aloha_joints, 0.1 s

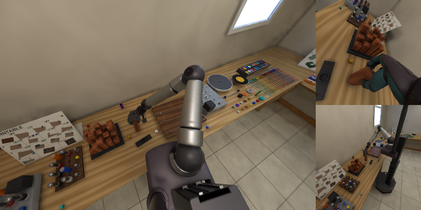R joints 21 67 48 109 -31 11 -55, 424 233 143, -1 0 -100, 6 100 0, 35, tips 15 19 125, 24 68 125, 6 68 126, -9 40 61, -21 40 55. Torso joints 851. Base. Camera 14 138 926, 56 -13 -82, -23 -97 0
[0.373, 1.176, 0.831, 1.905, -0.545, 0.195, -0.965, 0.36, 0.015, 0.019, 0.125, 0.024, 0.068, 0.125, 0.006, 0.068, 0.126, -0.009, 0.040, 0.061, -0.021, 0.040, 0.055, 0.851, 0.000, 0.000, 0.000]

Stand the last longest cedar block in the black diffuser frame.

[0.409, 1.090, 0.917, 1.928, -0.510, 0.282, -0.948, 0.21, 0.017, 0.039, 0.120, 0.023, 0.059, 0.123, 0.006, 0.058, 0.122, -0.009, 0.040, 0.059, -0.021, 0.040, 0.053, 0.851, 0.000, 0.000, 0.000]
